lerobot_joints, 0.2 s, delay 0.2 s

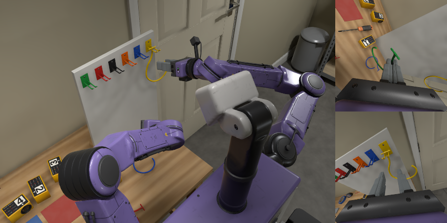R joints 122 84 80 132 36 64 57, 557 -283 436, 94 9 -33, -1 -96 -29, 34. L joints 149 1 61 117 -76 -70 10, 466 -57 311, 76 -2 -65, 53 -57 63, 5. Torso joints 774. Camera -85 349 1126, 49 -49 -72, -72 -70 -1
{"right_j1.pos": 122.2, "right_j2.pos": 84.0, "right_j3.pos": 80.3, "right_j4.pos": 132.4, "right_j5.pos": 35.9, "right_j6.pos": 64.4, "right_j7.pos": 56.9, "right_grip.pos": 36, "left_j1.pos": 148.5, "left_j2.pos": 0.6, "left_j3.pos": 61.3, "left_j4.pos": 116.7, "left_j5.pos": -76.4, "left_j6.pos": -69.7, "left_j7.pos": 9.7, "left_grip.pos": 5, "t1.pos": 774.2}

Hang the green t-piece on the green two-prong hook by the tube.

{"right_j1.pos": 122.2, "right_j2.pos": 83.9, "right_j3.pos": 80.3, "right_j4.pos": 132.3, "right_j5.pos": 35.9, "right_j6.pos": 64.5, "right_j7.pos": 56.9, "right_grip.pos": 36, "left_j1.pos": 153.9, "left_j2.pos": 3.4, "left_j3.pos": 59.0, "left_j4.pos": 117.2, "left_j5.pos": -85.5, "left_j6.pos": -73.2, "left_j7.pos": 0.1, "left_grip.pos": 0, "t1.pos": 774.1}
